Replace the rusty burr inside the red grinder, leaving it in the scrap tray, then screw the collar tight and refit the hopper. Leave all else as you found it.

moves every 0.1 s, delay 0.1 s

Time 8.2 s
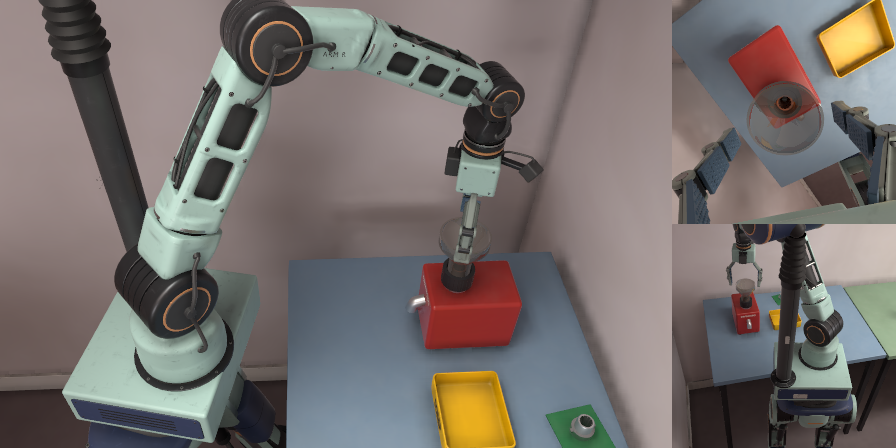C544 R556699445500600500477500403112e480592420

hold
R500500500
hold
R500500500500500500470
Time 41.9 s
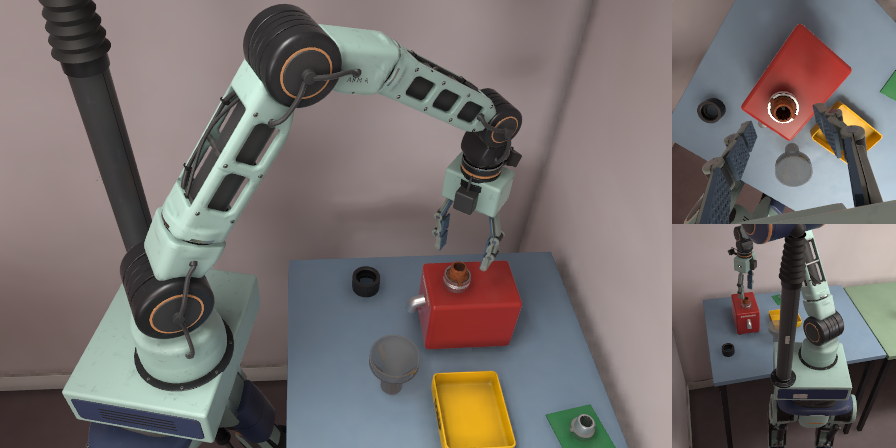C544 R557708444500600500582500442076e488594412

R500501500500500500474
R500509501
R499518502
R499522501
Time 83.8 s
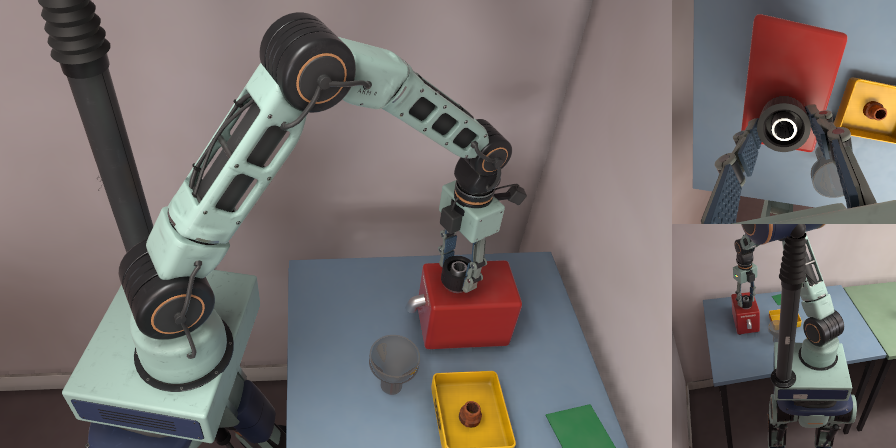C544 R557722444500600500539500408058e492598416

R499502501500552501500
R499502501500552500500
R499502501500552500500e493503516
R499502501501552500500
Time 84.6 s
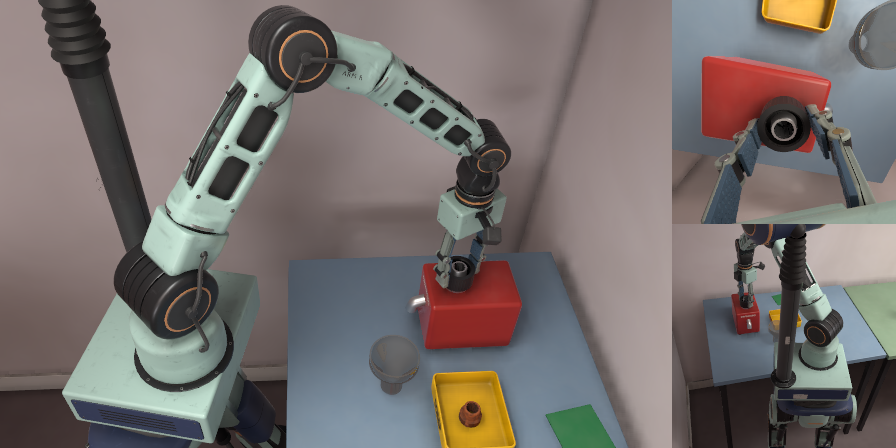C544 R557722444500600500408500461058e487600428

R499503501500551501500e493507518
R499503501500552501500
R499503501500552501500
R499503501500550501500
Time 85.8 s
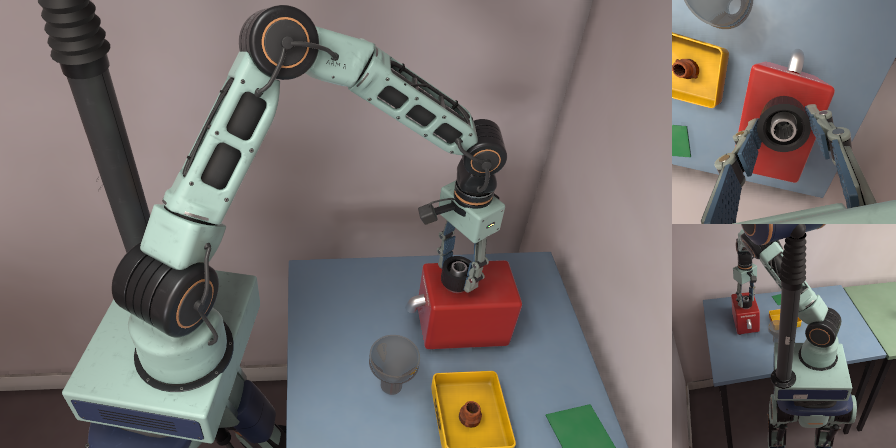C544 R557722444501600500446501584058e482605441

R499503501500509501500
R499503501501509501500
R499503501501508501500
R499503501501506501500
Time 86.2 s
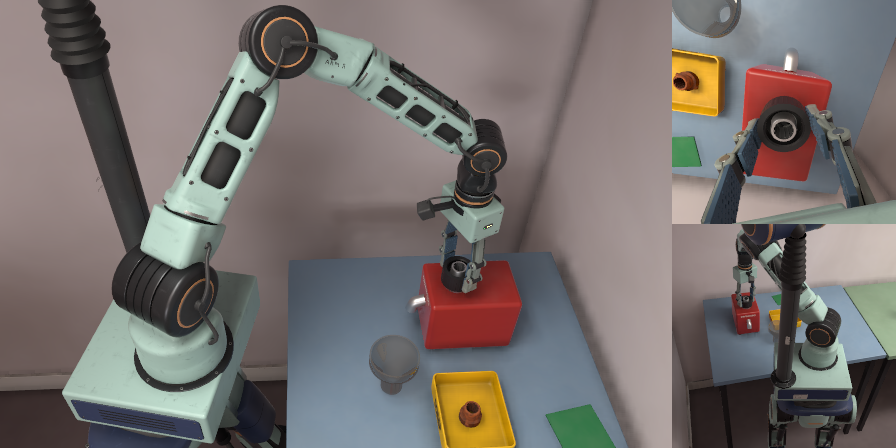C544 R557721444501600500456501590058e481606442

R500500500500499500500
hold
hold
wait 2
R500500500500498500540
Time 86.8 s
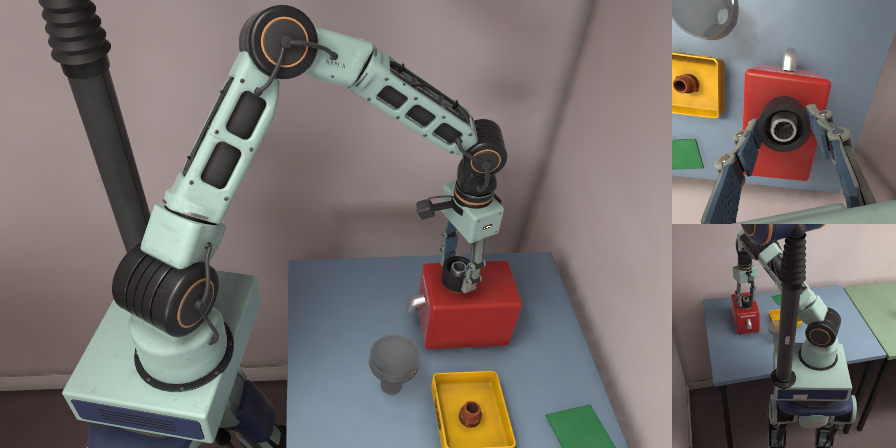C544 R557722444501600500458501591058e481606442

R500500500500498500540
R500500500500498500540
R500500500500499500540
R500500500500500500534
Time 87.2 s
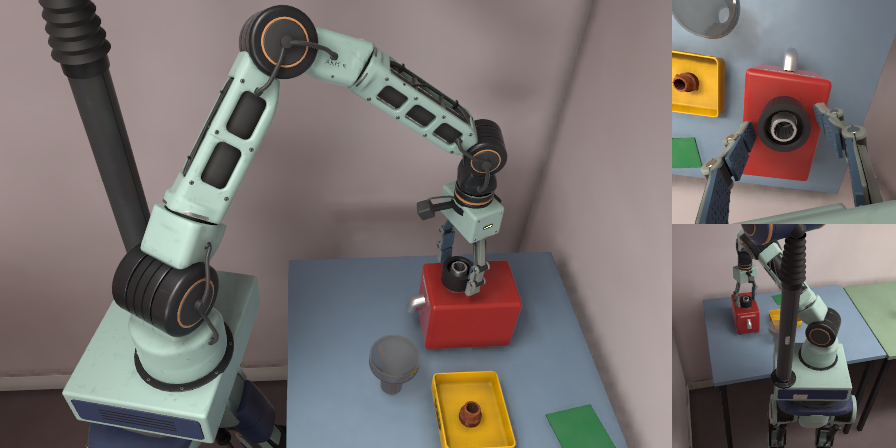C544 R557722444501600500456501590085e481606442

hold
hold
hold
R500496500
R500486500500499501500
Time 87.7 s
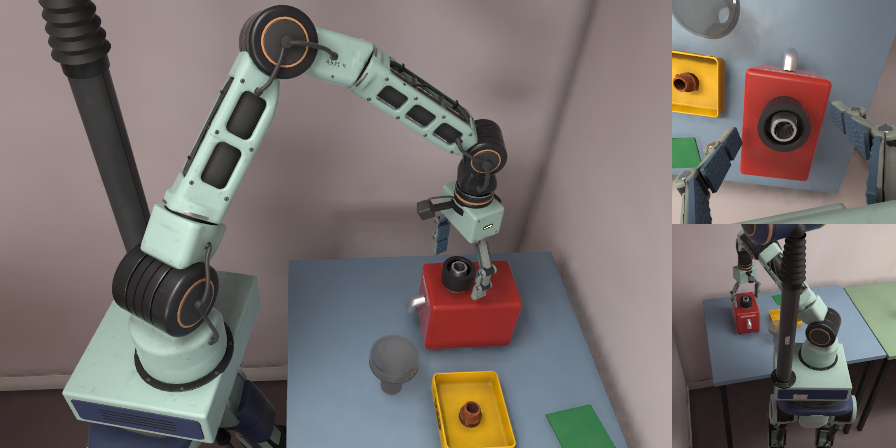C544 R557721444501600500456501590112e481606442

R496480496500495501500
R487486486500485501500
R479496477500473500500
R475505472500462500500
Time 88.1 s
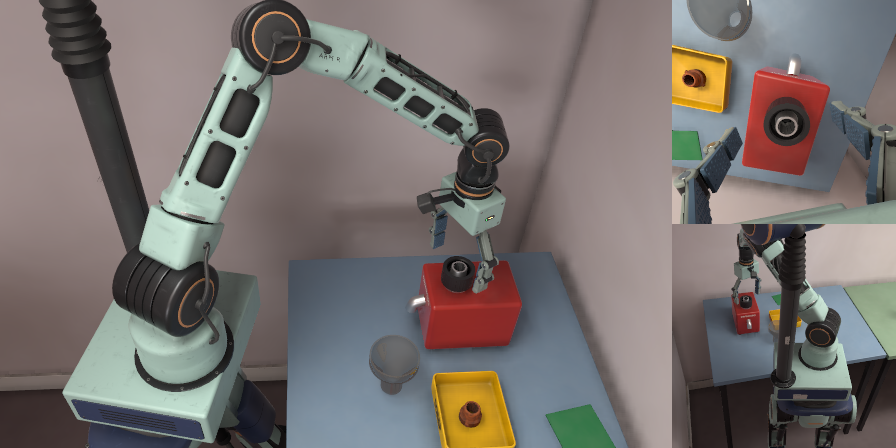C544 R555715441500600500447500585112e478602438

R473509470500454500500
R474511472500452500500
R476512474500452500500
R476513474500452500500
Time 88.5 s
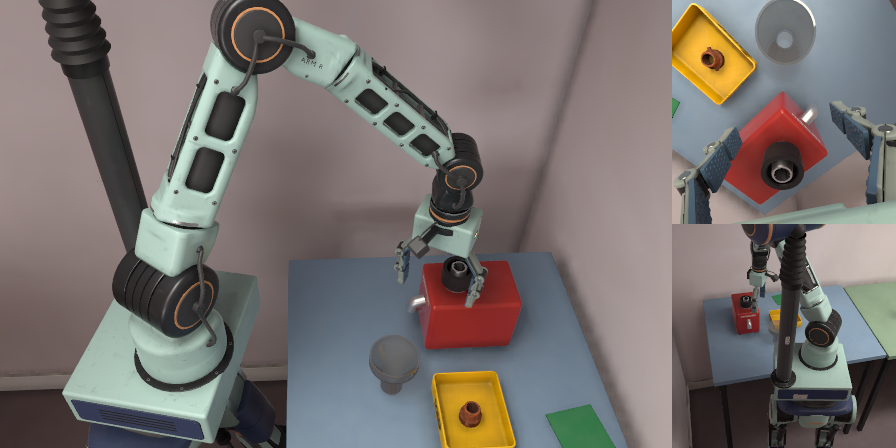C544 R543719429500600500407500536112e475593425

R476515473500453500500
R474518471499452500500
R475520472499458500500
R480520479500472501500
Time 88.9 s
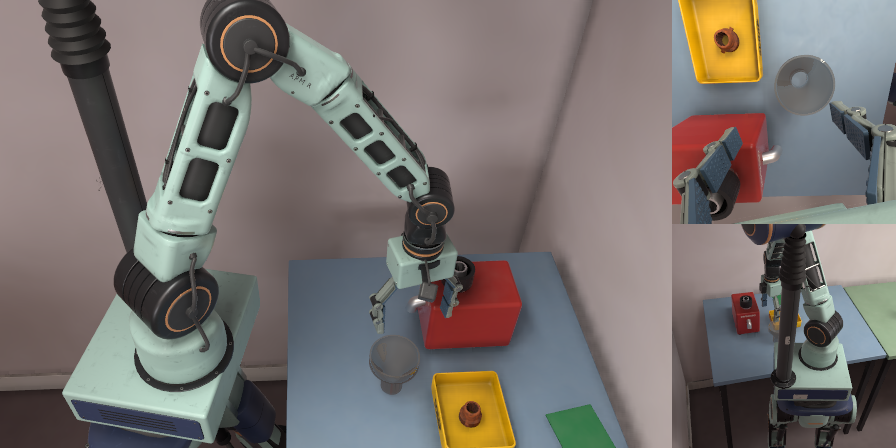C544 R532726417501600500407501465112e474589414

R487517486500485501500
R495509494
R499502499500499500500
R500500500
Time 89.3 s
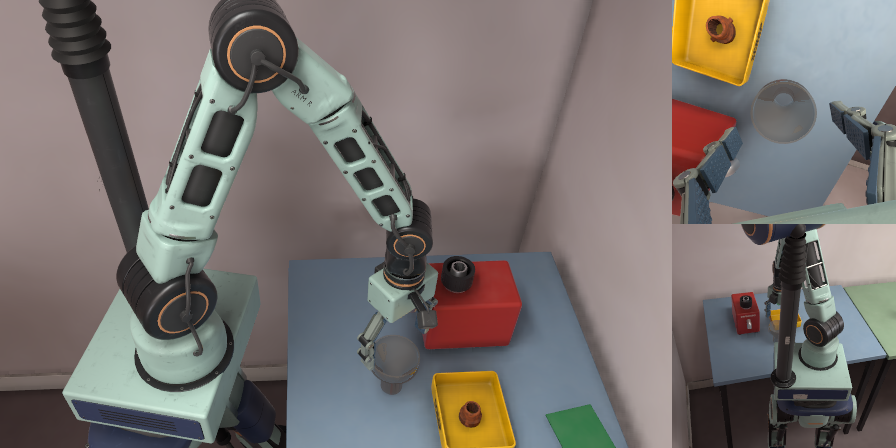C544 R526732410500600500420500440112e477589411

hold
R500504500
R500514499499501500500
R501523499
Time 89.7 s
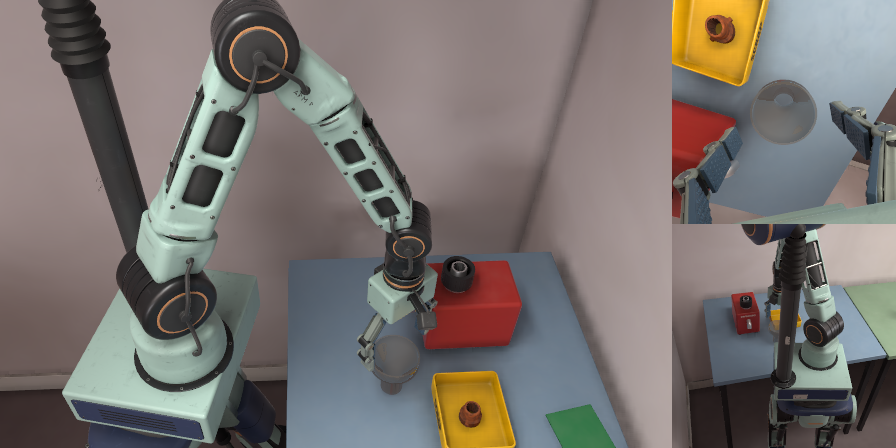C544 R526734410500600500420500440112e478589411

R501526500500501500500
R500521500
R500511500
hold
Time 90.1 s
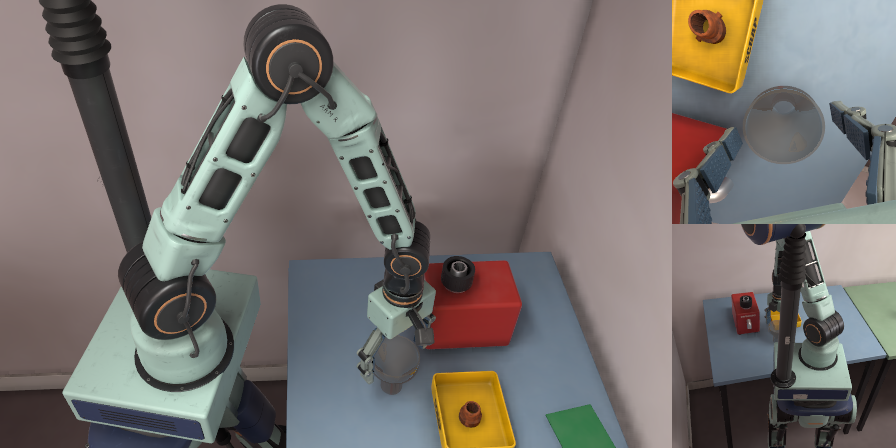C544 R526743410500600499419499441112e486594413

hold
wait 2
R500500500500500500470
hold
hold
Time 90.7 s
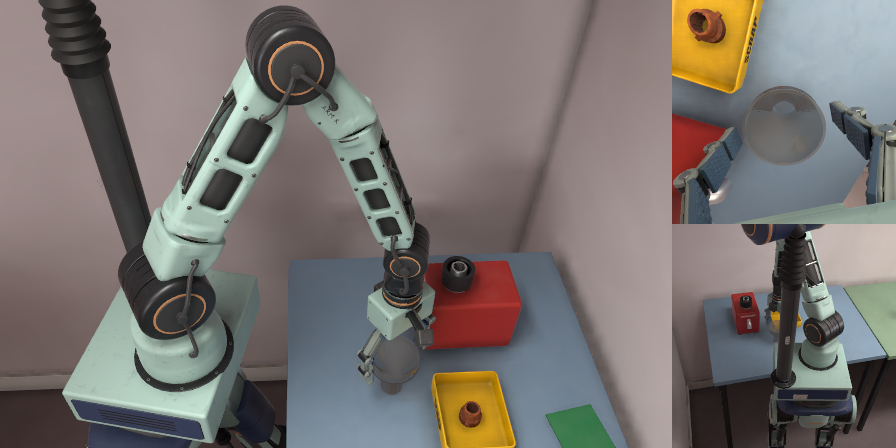C544 R526743410500600499419500441110e487594413

hold
hold
hold
hold
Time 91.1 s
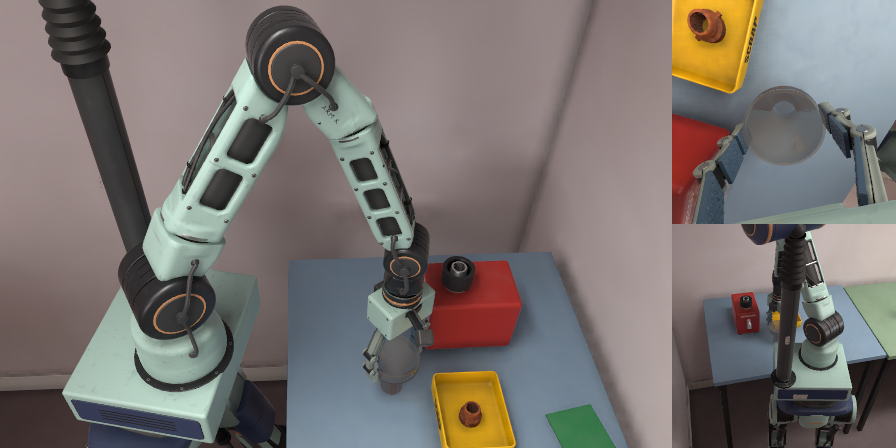C544 R526743410500600499419500441088e487594413

hold
R500496500500500500490
R500486500
R500472501
R502458504
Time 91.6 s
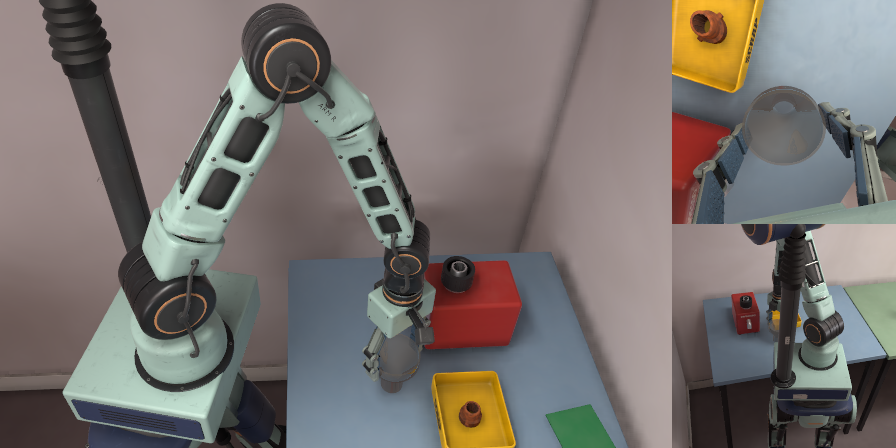C544 R526741410500600500419500441088e485593413

R506449507
R511445512
R516446517
R521449522
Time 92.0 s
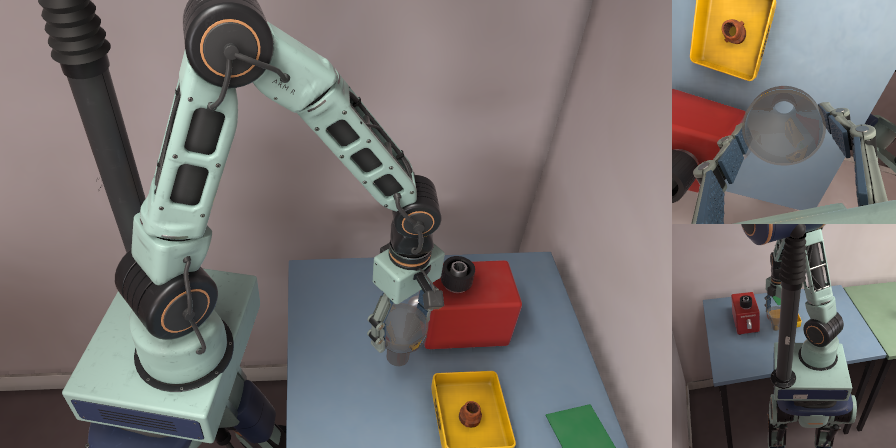C544 R529720413500600500419500441088e469585408

R525453527
R528458531
R532465535e510507519
R535472539500500500500
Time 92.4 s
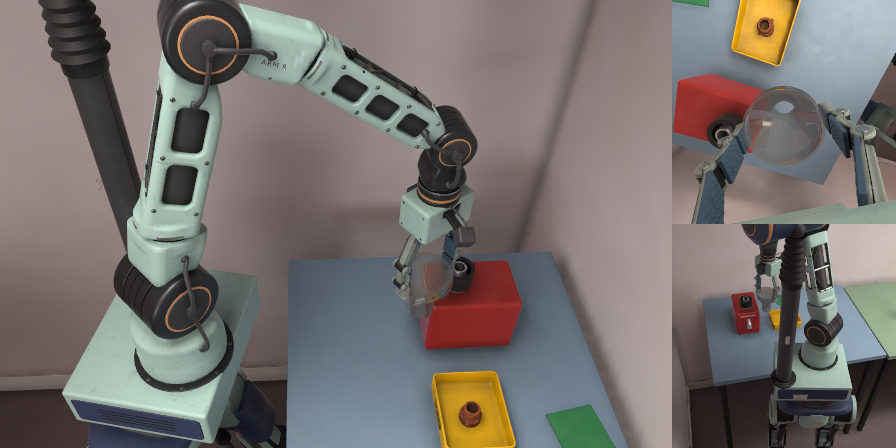C544 R539699424500600500419500441088e466584408

R535481540
R531493535
R523505526
R513514514
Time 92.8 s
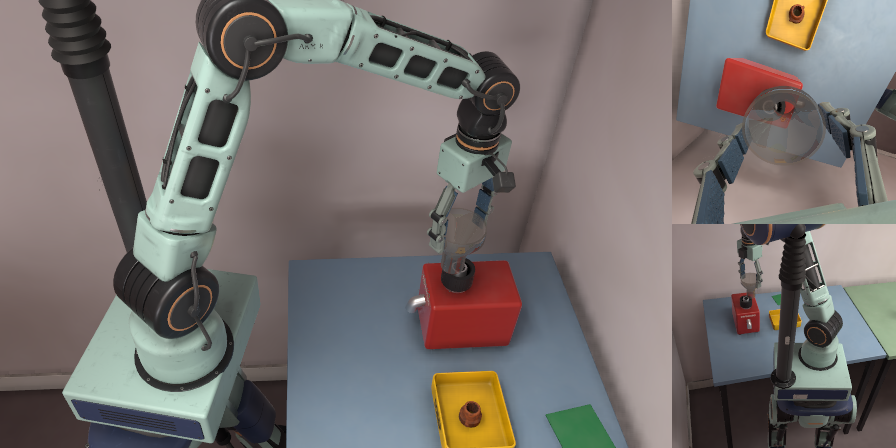C544 R554691440499600499419499441088e475590419

R505515506
R501509501
hold
hold
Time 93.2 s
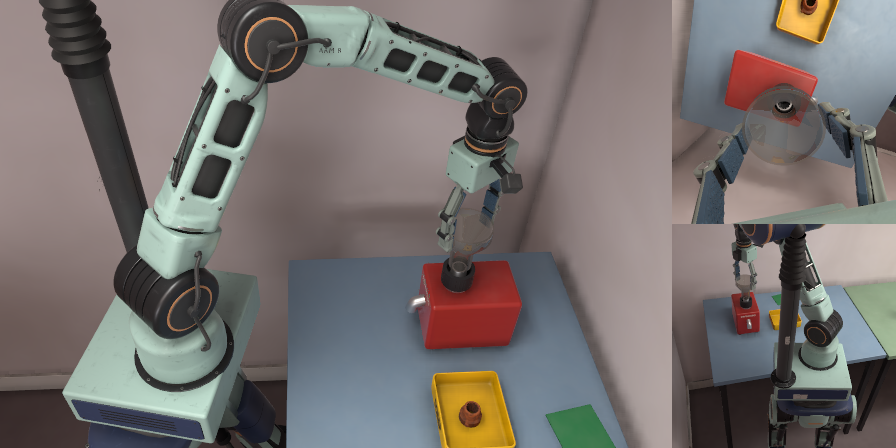C544 R557696444500600500419500441088e479593422

hold
R500501500
R500504500
R500506500
R500506500
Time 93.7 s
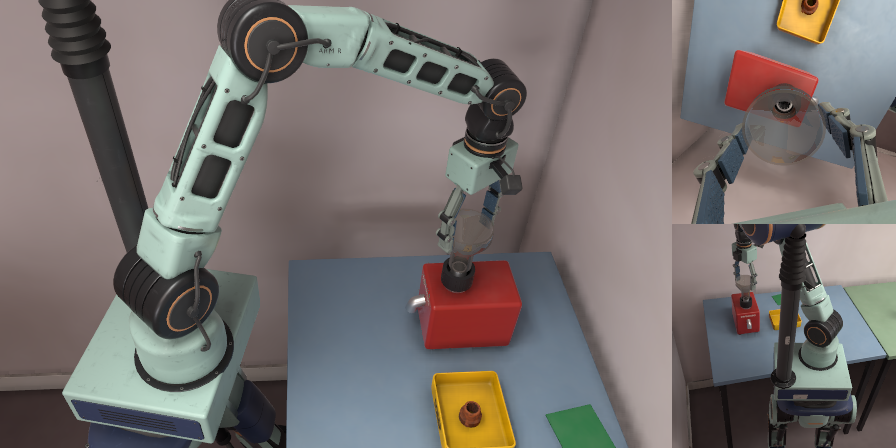C544 R557697444500600500419500441088e479593422

R500505500
R500505500
R500505500
R500506500
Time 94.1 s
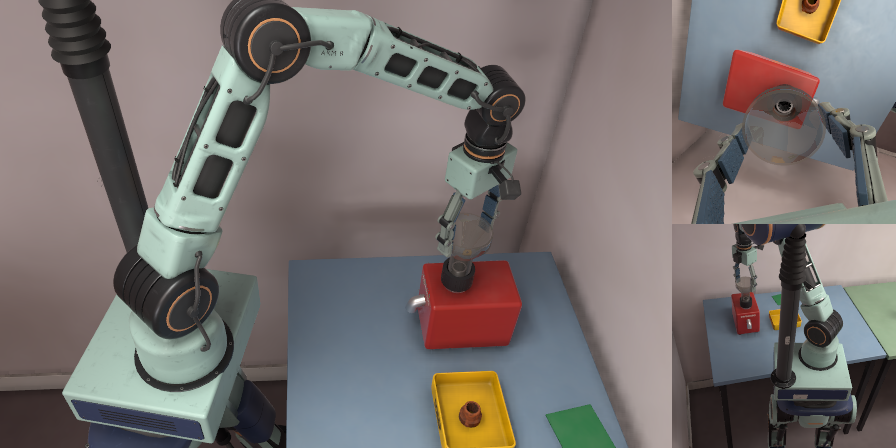C544 R557699444500600500419500441088e480594423

R500505500
R500505500
R500503500
R500500500
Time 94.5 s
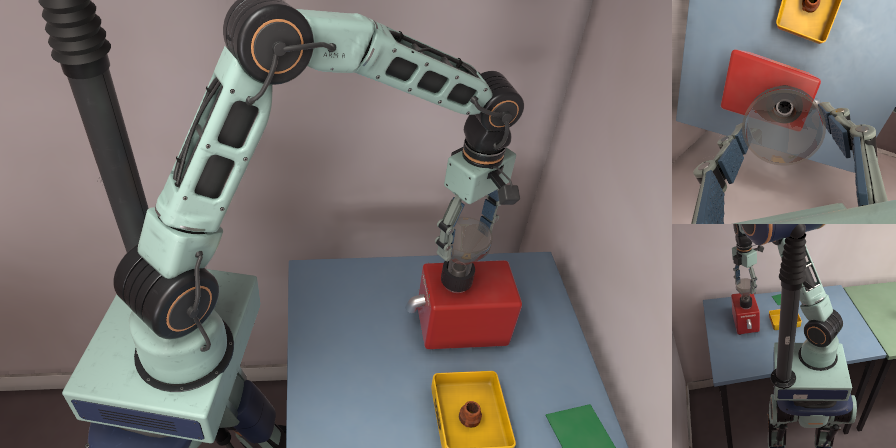C544 R557701444500600500419500441088e480594423

hold
hold
hold
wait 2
R500500500500500500540
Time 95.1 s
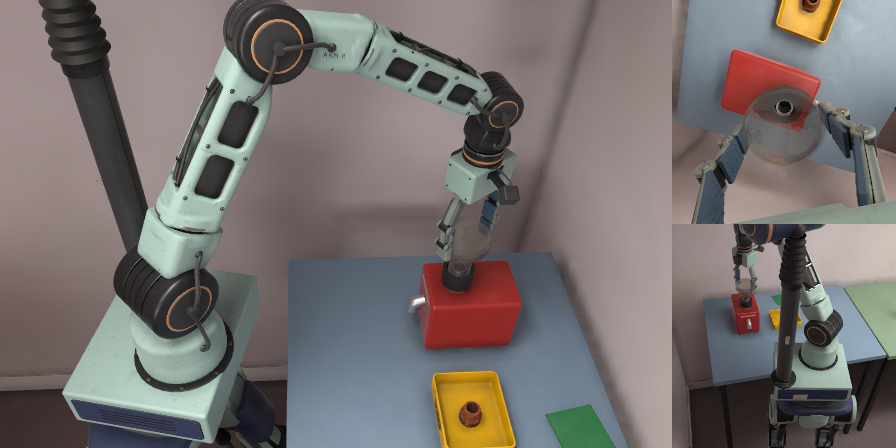C544 R557701444500600500419500441088e480594423

R500500500500500500540
R500500500500501500540
R500500500500501500539
R500500500500500500500
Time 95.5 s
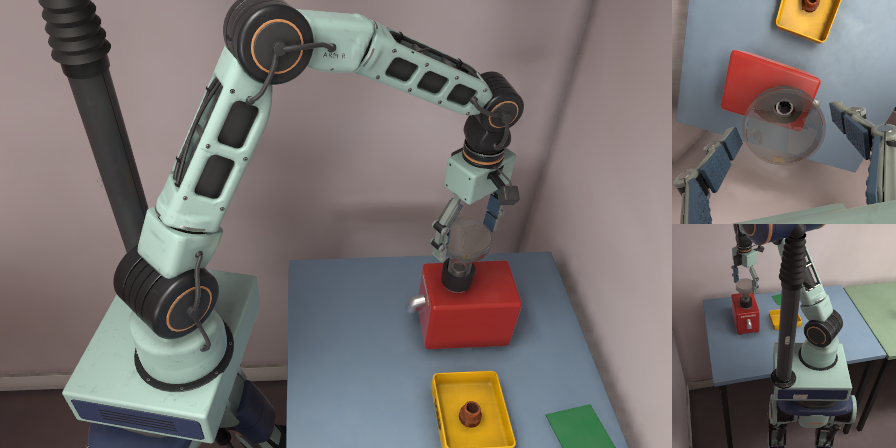C544 R557701444500600500419500442118e480594423

hold
hold
R500492500
R499482500
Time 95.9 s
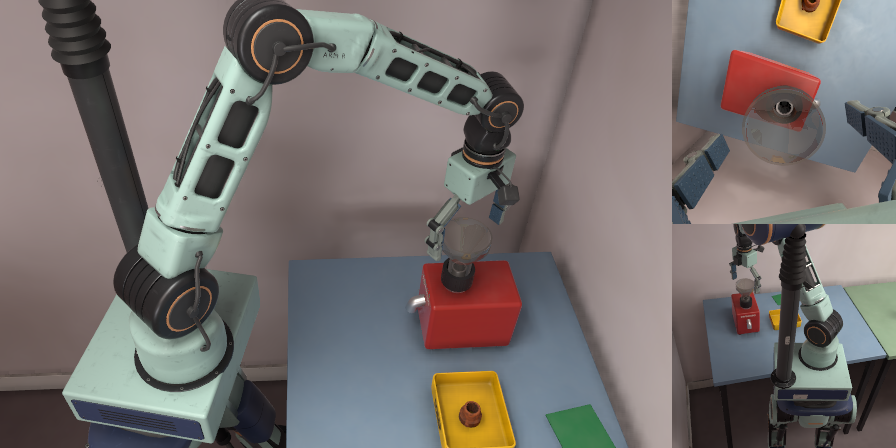C544 R557701444500600500419500442138e480594423

R492471496
R483464491
R475461487
R470464486
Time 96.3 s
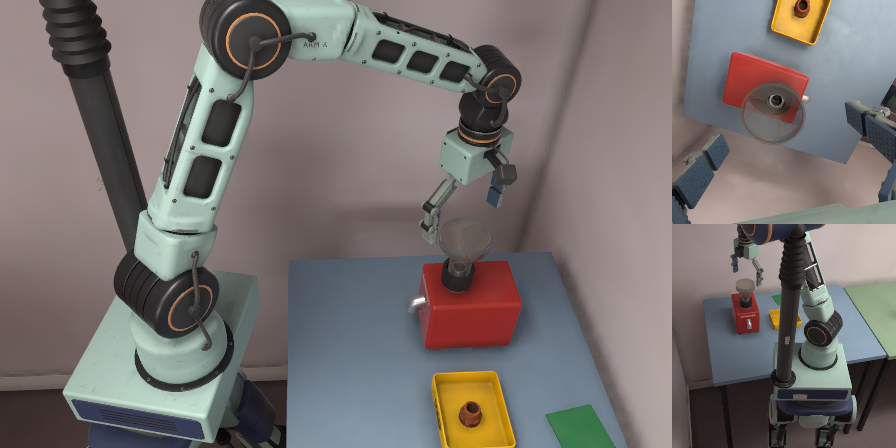C544 R552688442500600500419500442138e474590418

R473474487
R479485490
R488494494
hold
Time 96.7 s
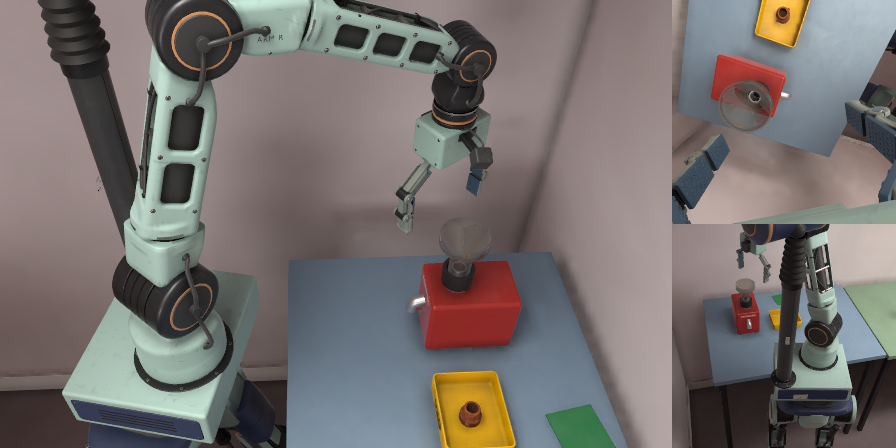C544 R542678437501600500419501441138e463583408

hold
hold
hold
hold
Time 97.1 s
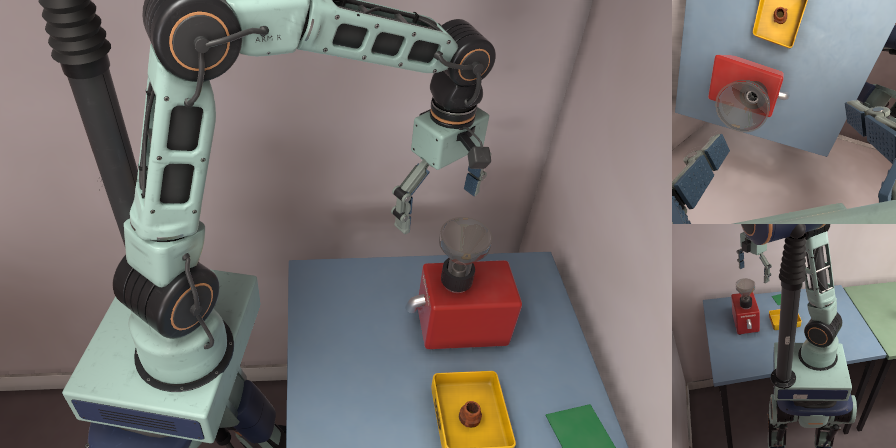C544 R541678437500600500419500441138e462583408

hold
hold
hold
hold
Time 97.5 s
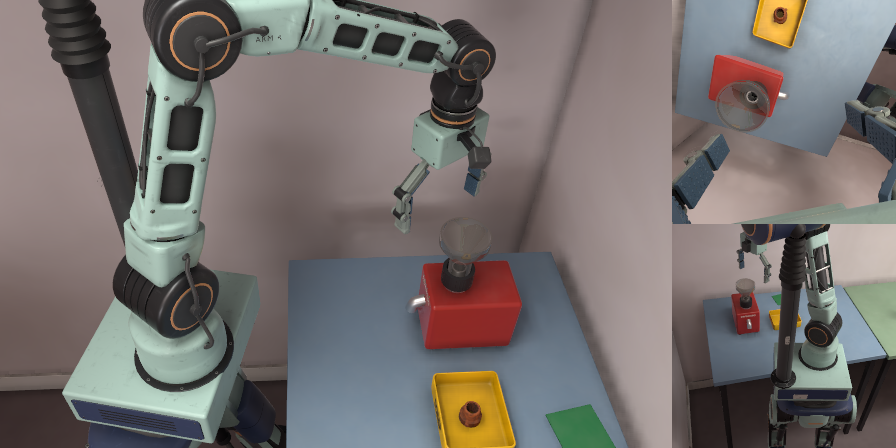C544 R541678437500600500419500441138e462583408

hold
hold
hold
hold
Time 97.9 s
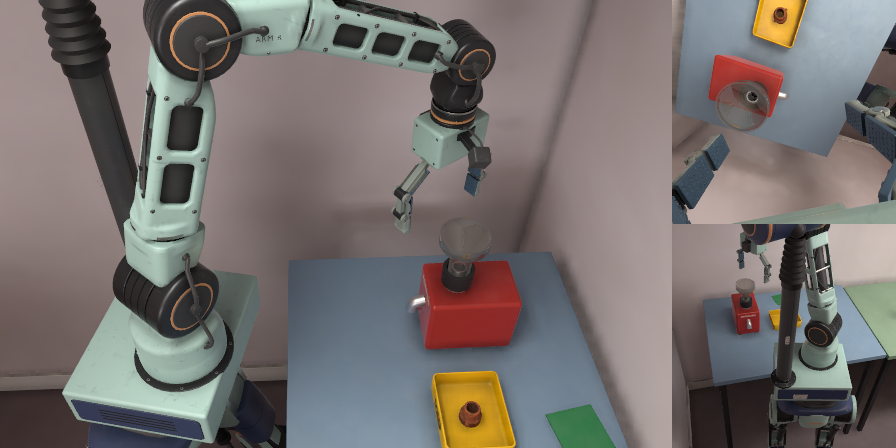C544 R541678437500600500419500441138e462583408

done
